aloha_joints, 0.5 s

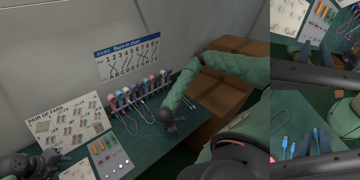R joints 74 28 -116 128 -103 94 46, 382 -88 52, -23 -41 -88, -87 49 -1, 22. L joints 108 104 -118 126 -75 65 -147, 486 514 255, 14 -48 -87, 24 -83 50, 24. Torso joints 796. Base. Camera 122 372 842, 64 -40 -66, -57 -82 -5
[1.882, 1.816, -2.060, 2.201, -1.312, 1.143, -2.561, 0.22, 1.296, 0.486, -2.027, 2.231, -1.794, 1.633, 0.795, 0.20, 0.796, 0.000, 0.000, 0.000]

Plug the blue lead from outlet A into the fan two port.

[1.883, 1.816, -2.058, 2.203, -1.313, 1.144, -2.559, 0.22, 1.273, 0.491, -2.037, 2.202, -1.814, 1.608, 0.792, 0.20, 0.795, 0.000, 0.000, 0.000]
